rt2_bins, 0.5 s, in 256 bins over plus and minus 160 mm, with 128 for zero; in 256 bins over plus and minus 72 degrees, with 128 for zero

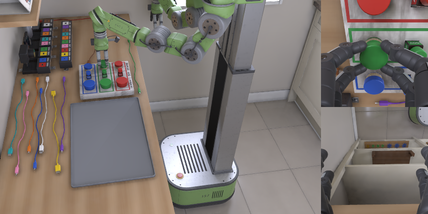R 188 -543 16, 0 0 -100, 0 100 0, 126, tips 18 -74 147, 18 74 147, -18 74 147, -18 -74 147. L 535 -109 72, -1 0 -100, 2 100 0, 17, tips 20 15 146, 18 -18 146, -18 -19 145, -18 17 145. Base. Camera 551 1483 1157, -15 -74 -66, -98 17 3

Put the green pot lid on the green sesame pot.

0 128 128 128 128 128 128 0 128 128 128 128 128 128 128 128 128 128 128 128 128 128 124 129 128 127 249 128 129 129 130 127 129 129 128 128 130 128 129 128 128 128
